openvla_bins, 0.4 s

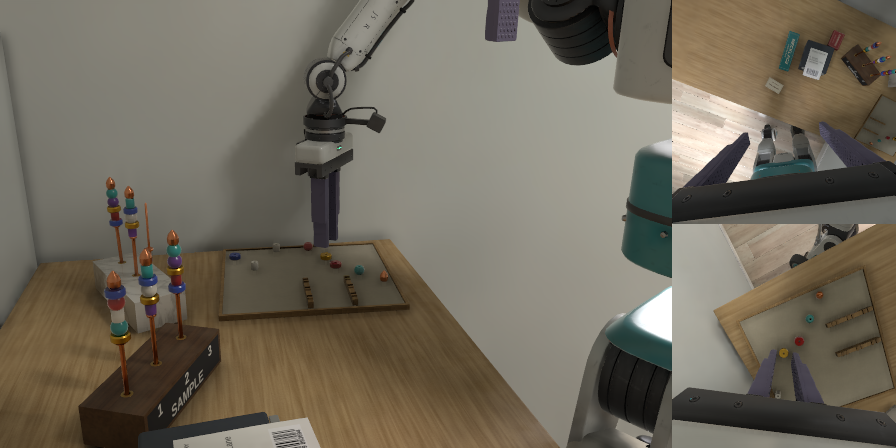R -17 20 1094, 0 95 32, -39 30 -87, 28. L 161 -123 404, 0 95 32, -66 -24 71, 128. Base. Camera 416, 0 -95 -32

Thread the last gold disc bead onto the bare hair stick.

127 132 129 128 128 128 55 128 128 128 128 128 128 255 128 128 128
